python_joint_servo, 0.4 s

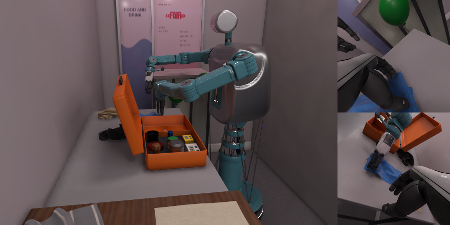R joints 79 65 -74 90 110 -64 -53, 509 -312 928, 0 0 -100, 35 94 0, 34, tips 15 22 125, 21 71 126, 4 72 125. L joints 75 4 -87 76 77 -50 -18, 453 -128 828, 0 0 -100, -7 100 0, 63, tips 15 -8 124, 21 -86 125, 4 -85 126. Torso joints 278. Base. Camera 620 1407 1340, -13 -94 -31, -99 14 0
right.servo_j([1.386, 1.133, -1.287, 1.570, 1.926, -1.120, -0.919])
right.gripper.move(0.034)
right.move_thumb(0.015, 0.022, 0.125)
right.move_index(0.021, 0.071, 0.126)
right.move_middle(0.004, 0.072, 0.125)
left.servo_j([1.307, 0.070, -1.517, 1.330, 1.350, -0.871, -0.316])
left.gripper.move(0.063)
left.move_thumb(0.015, -0.008, 0.124)
left.move_index(0.021, -0.086, 0.125)
left.move_middle(0.004, -0.085, 0.126)
torso.move(0.278)
base.move(0.000, 0.000, 0.000)

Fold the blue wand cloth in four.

right.move_thumb(0.015, 0.021, 0.124)
right.move_index(0.021, 0.072, 0.126)
left.servo_j([1.307, 0.081, -1.516, 1.342, 1.349, -0.873, -0.314])
left.gripper.move(0.062)
left.move_middle(0.004, -0.086, 0.125)
